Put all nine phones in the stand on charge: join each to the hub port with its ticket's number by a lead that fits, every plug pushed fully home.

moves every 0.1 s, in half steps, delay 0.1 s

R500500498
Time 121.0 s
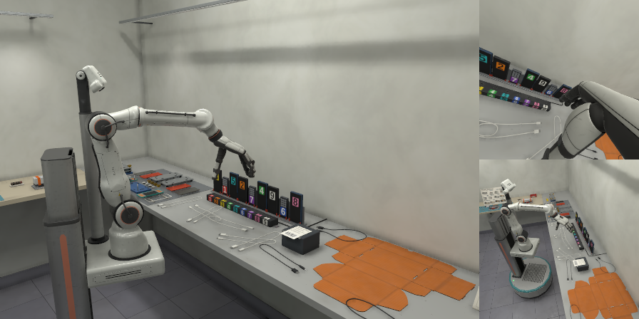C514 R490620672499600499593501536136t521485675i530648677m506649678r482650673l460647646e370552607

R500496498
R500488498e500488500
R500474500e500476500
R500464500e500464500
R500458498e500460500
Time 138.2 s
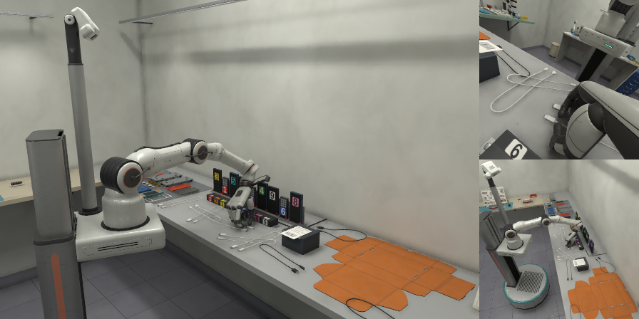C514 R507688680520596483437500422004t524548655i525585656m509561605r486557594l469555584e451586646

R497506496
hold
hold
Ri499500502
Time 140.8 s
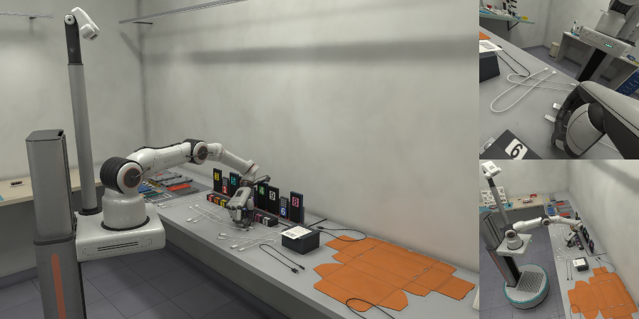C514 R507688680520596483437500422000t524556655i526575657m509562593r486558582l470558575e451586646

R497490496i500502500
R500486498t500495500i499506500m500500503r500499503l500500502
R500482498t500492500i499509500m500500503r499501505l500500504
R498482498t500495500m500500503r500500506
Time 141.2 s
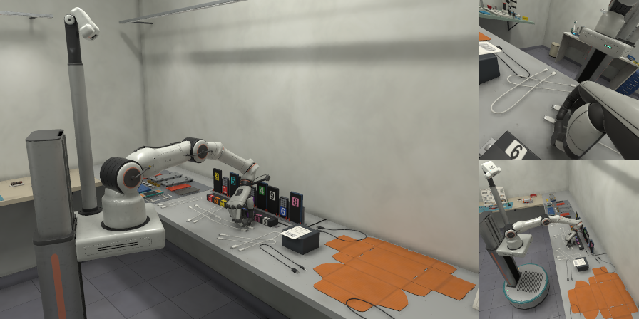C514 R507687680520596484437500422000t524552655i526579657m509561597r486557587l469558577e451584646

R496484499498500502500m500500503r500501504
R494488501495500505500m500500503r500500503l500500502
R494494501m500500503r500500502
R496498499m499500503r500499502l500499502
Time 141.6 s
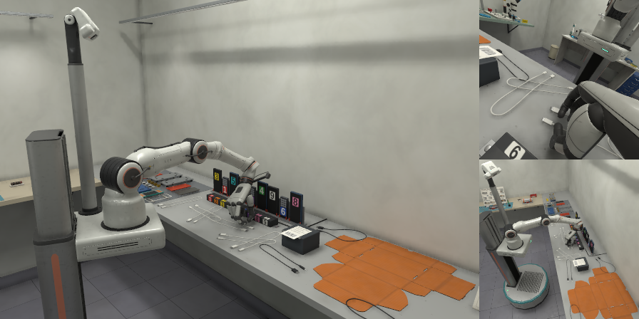C514 R506684681518597482437497422003t524549655i526585657m509561600r486558592l469558581e451585647

Rm499500503
Rm500500503l501499501
Rm500501503l501499501
Rl501499501
Rl501499501
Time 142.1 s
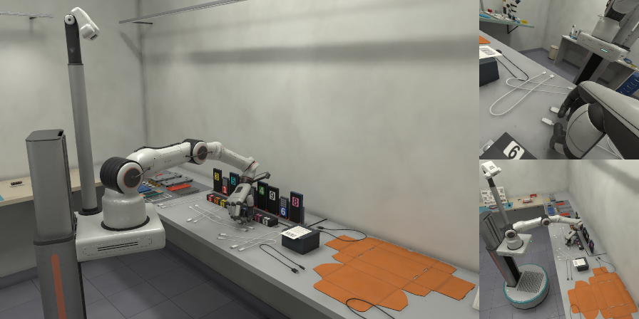C514 R506684681518596481437497422003t524549655i526585657m509562605r486557594l470556583e451586647

hold
Rl500500501
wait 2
R499500496500498500500
R501504496
R501506496
R501508496
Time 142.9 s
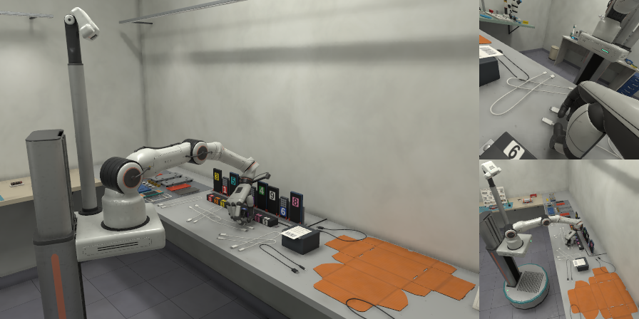C514 R506684681518596481438497422004t524549655i526585657m509562605r486557594l470556585e451586647

R501508496
R501506496
R499506496
R500506498
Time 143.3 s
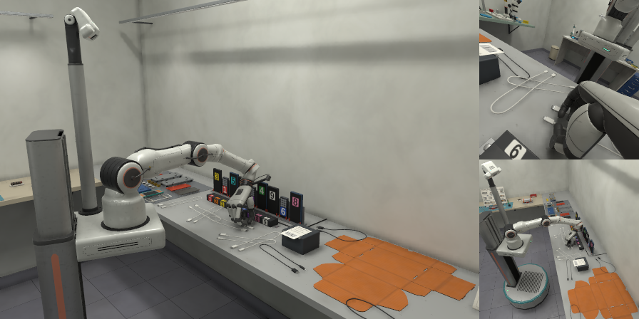C514 R507686680518596481438497422004t524549655i526585657m509562605r486557594l470556585e451588647

R500506498
R498506498
R497508496
R500498498
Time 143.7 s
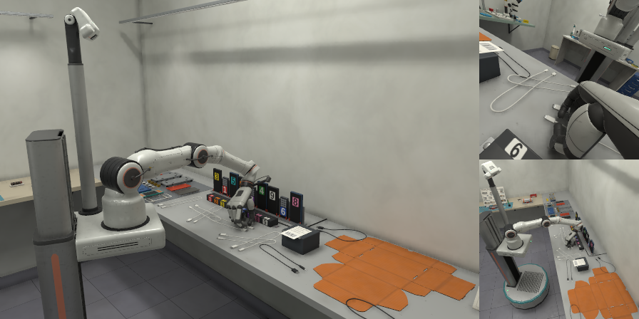C514 R507688680518596481438497422004t524549655i526585657m509562605r486557594l470556585e451590647

hold
Ri499500500
hold
hold
hold
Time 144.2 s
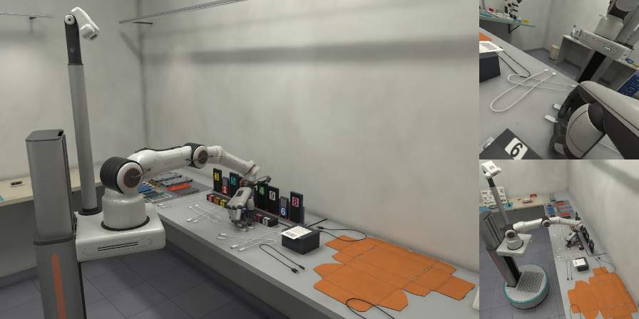C514 R507688680518596481438497422003t524549655i525585657m509562606r486557594l470556585e451590647

hold
R497494496
R501492496
R514494486
R525498476
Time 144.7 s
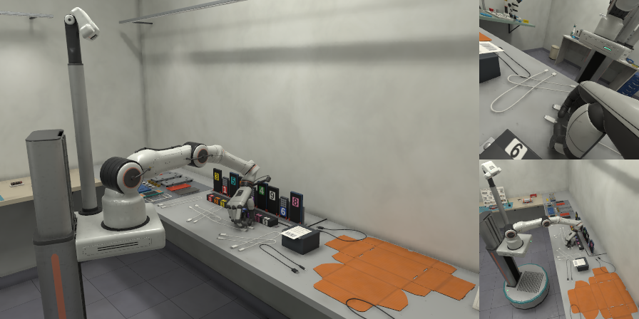C514 R507687680519596481438497422003t524549655i525585657m509562606r486557594l470556585e451589647

R519498479
Ri501500500
hold
Rm499500500
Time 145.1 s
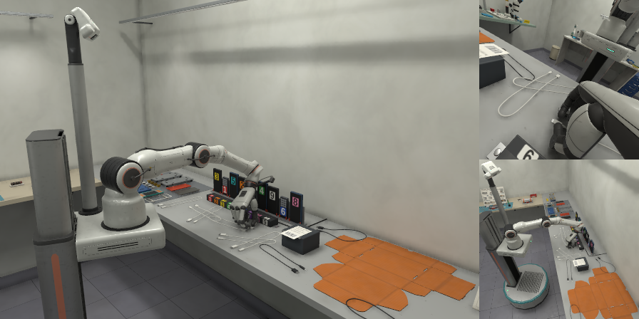C514 R511687677518597482438497422003t524549655i525585657m509562606r486557594l470556585e453589645

Rt500498500i499501500m500499500
R500498498498498500500m501500500
Rt500499500
hold
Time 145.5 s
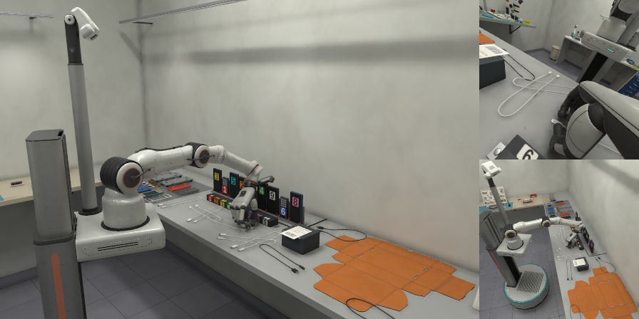C514 R511687677518596481438496421005t524547655i525585657m509562606r486557594l470556585e453590645

R500498498m499500500
R500502498
R497506496
R497508496
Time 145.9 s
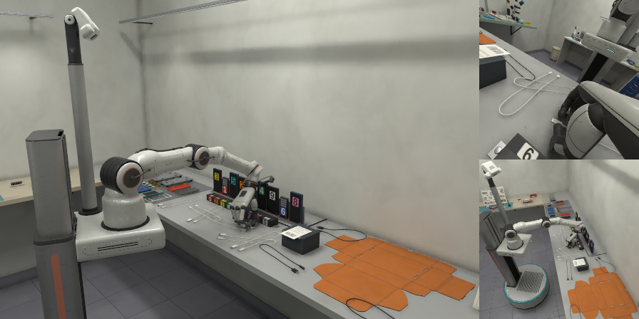C514 R511688677518596481439496421005t524547655i525586657m509562606r486557594l470556585e453591645

R498498498
hold
hold
R499498496
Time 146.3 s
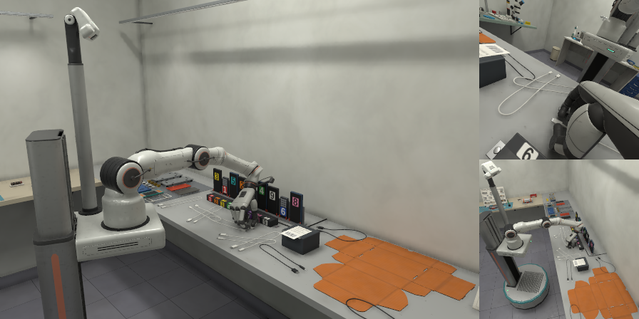C514 R511688677518596481439496421005t524547655i525585657m509562605r486557594l470556585e453592645

hold
hold
R498498498i499501500
R496496501
R492496503
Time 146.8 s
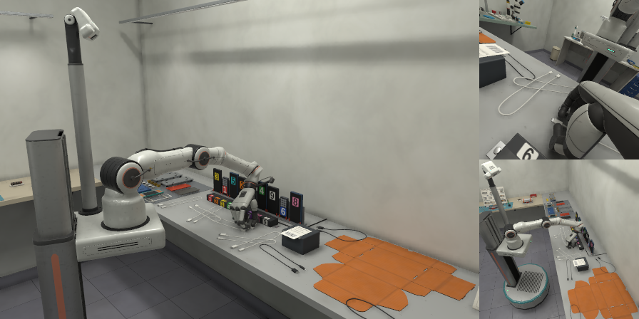C514 R511688677518596481439496421005t524547655i525586657m509562606r486557594l470556585e453591645

R489498506i501500500
R485500506
R485500506
R487500506
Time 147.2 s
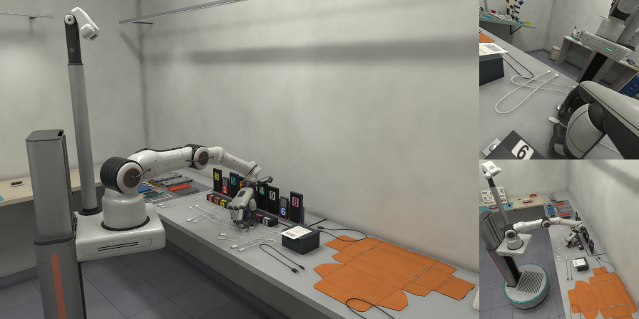C514 R509688679518596481439496421005t524547655i526586657m508562606r486557594l470556585e452591646

R491502506i498500500
hold
R498502498
hold
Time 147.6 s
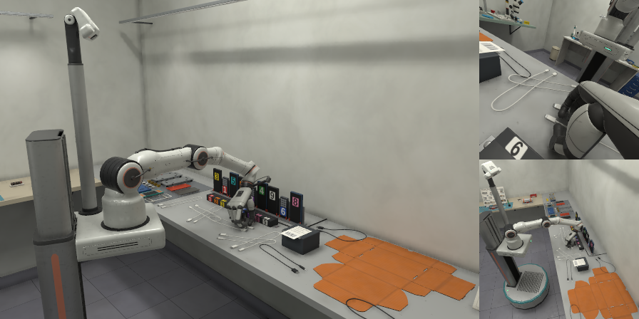C514 R507689680518596480439496421005t524547655i525586656m509562605r486557594l470556585e451592647

Ri499501501
hold
Rt500503500i500498501
Rt500505500i501496501
Rt500505500i501495500m499500500
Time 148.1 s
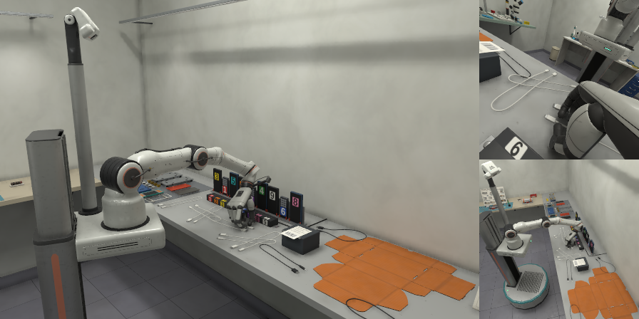C514 R507689680518596480439495421003t524549655i525584657m509562605r486557594l470556585e451592647

Rt500504500i501495500
Rt500503500i501495500
Rt500503500i501495500
R500502498502500500500t500504500i501495500
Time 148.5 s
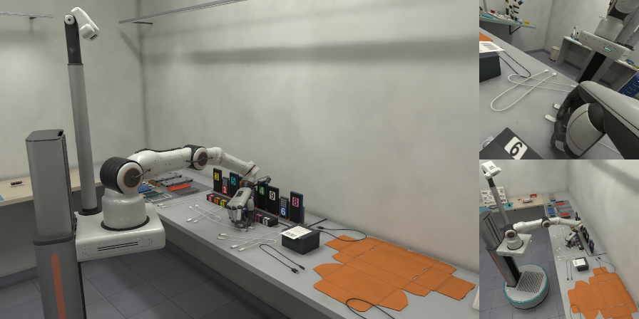C514 R507689680518596480439495421000t524554655i527579657m508561605r486557594l470556585e451592647

Rt500504500i500496500
Rt501501499i500499499
Rt501505497i501495497m501500497r500501497l500500498
Rt501508495i501492495m501500495r500500496l501500496
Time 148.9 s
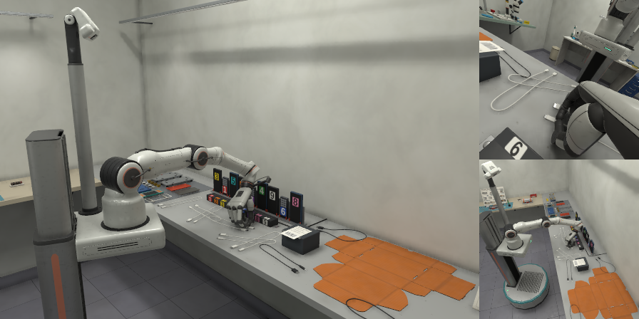C514 R507689680518596481439496421000t524556655i528575656m508561605r486557594l470556584e451592647

Rt501509495r500500496l501501496
Rm501500495r500500496l501501496
Rm500500496r500500496l501501496
Rm500500496r500501496
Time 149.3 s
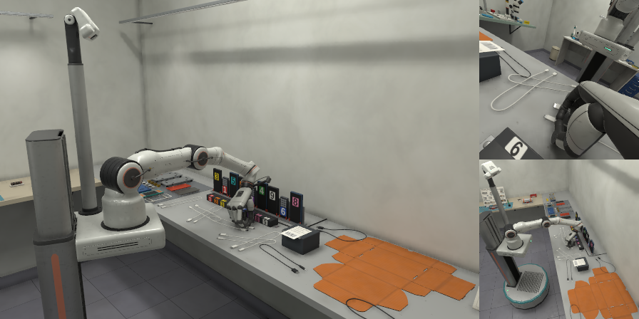C514 R507689680518596481439496421000t524556655i527575656m509562598r486557588l470557579e451592647

Rm500500496r500501496l500501497
Rm500500496r499501496l500501497
R498500498m500500496r499501496l500501497
R498488498m500501496l500501497
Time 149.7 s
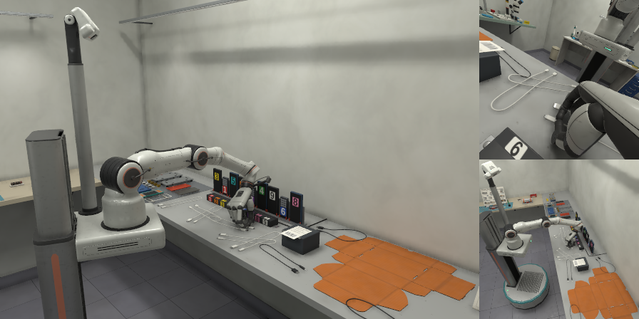C514 R507689680518596481439496421000t524556655i527575656m509562593r486558583l470558575e451592647

R498472498r500502498
R494450503502502500500t501507496i500493497m500502498r500502498
R486432512504506497500t501504498i500496498l500501499
R468424527509512494500t501505498r499502499
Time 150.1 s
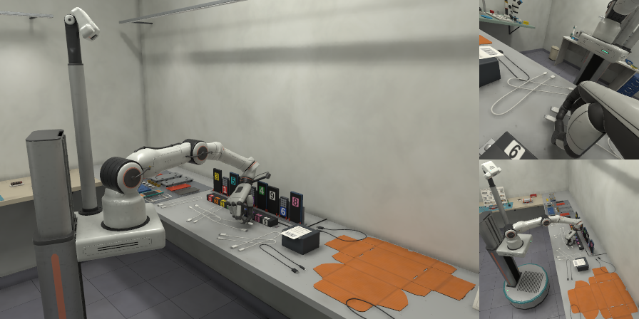C514 R506682681518597482438497422000t524557654i526575657m509564589r486560580l469559572e451586647

R452424540513518492500t501506497i501495497
R443424549515522492500i501494497
R439428552517524493500t501507496i501493496
R439426550517526493500t502508496i502492496
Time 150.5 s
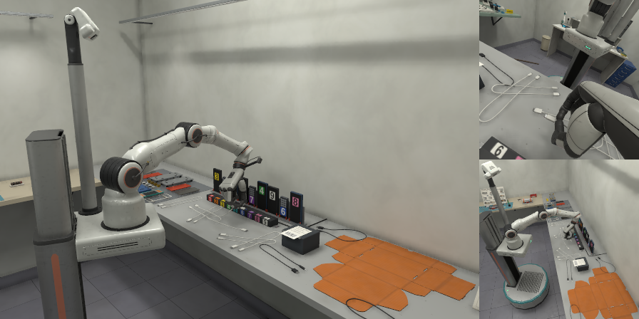C514 R496666691523597488428509431000t524557655i526575656m509564589r485561579l469560572e446568647

R437424550519528493500t502509496
R438424544519528495500
R441420540519530495500t501509495
R444414533520530497500
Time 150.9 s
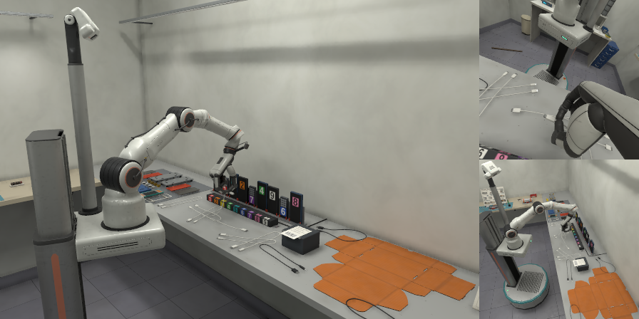C514 R483650702528596496417522449000t524557655i527575657m509564589r485561579l469560572e438551644

R446410527520532497500
R451406520522534499500
R454402515522534499500
R463400510522534501500
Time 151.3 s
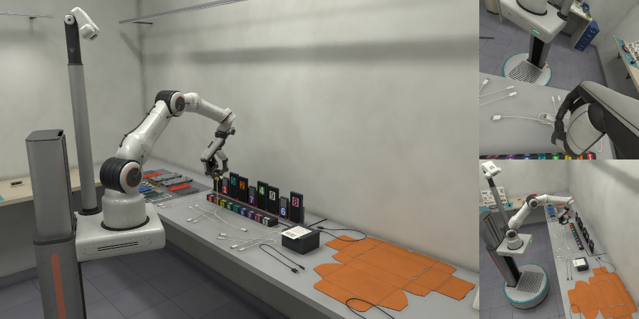C514 R473630709532595503408531475000t524557655i527575657m509564589r485561579l469560572e430534636

R469400507522534501500
R476396502523536502500
R480398501523536502500
R486396500525536502500
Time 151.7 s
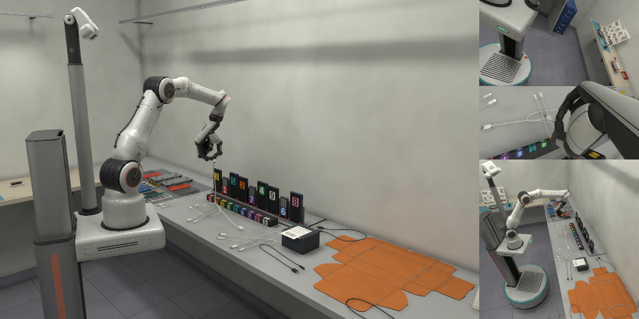C514 R466609711534594510406534505000t524557655i527575657m509564589r485561579l469560572e423521623

R489398498525534502500
R495396495525534504500
R495396495525536506500
R497398494525534506500
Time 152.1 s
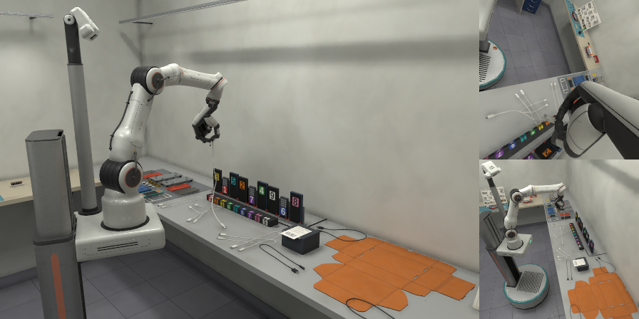C514 R465586712536592518411528536000t524557655i527575657m509564589r485561579l469560572e416511609

R497398494525532506500
R499396494527532506500
R499398494527532506500
R501410494523528506500
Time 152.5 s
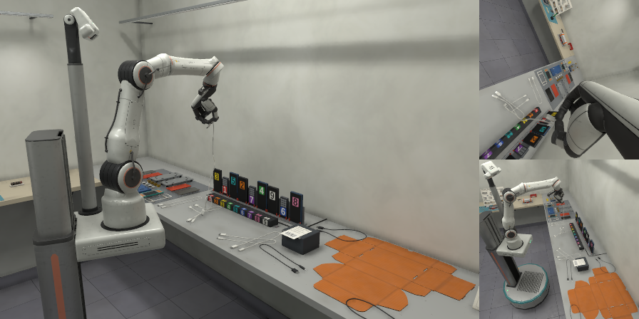C514 R465565712537589526422515561000t524557655i527575657m509564589r485561579l469560572e409506597

R501424494521524507500
R501444496515516506500
R499462494511510502500
R499478496506506501500i501491495
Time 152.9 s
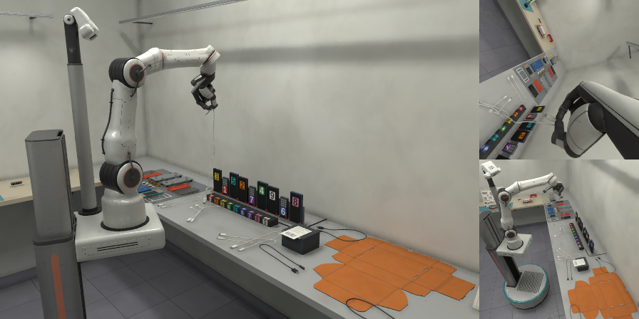C514 R465550712537587532433502574000t524557655i527575657m509564589r485561579l469560572e404504589

R499488496504504501500t501506497i500494496
Rt501504498i500496498
Rl501499501
Rm500500501
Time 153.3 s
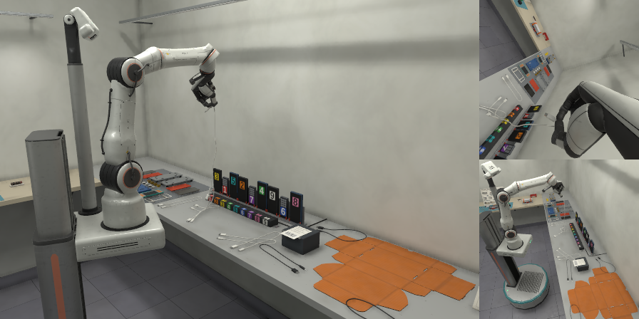C514 R465548712538587533435499576000t524557655i527575657m509564589r485561579l469560572e403504587

hold
hold
hold
Rr500499500
